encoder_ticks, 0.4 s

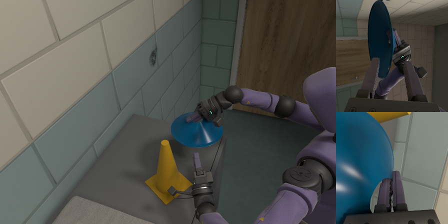R joints 98 -11 -61 61 -114 58 -79, 460 217 249, 44 72 -54, 28 46 84, 2. L joints 81 101 -110 117 63 58 -75, 351 285 188, 78 -46 42, -33 27 91, 37. Torso joints 294. Camera -77 691 867, 64 -45 -63, -61 -79 -5
3162,1927,1350,2743,753,2709,1149,2,2972,3196,801,3375,2769,2713,1193,37,294

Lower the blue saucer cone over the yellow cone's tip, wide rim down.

3162,1927,1350,2743,753,2709,1149,0,2966,3175,780,3384,2811,2752,1166,37,294
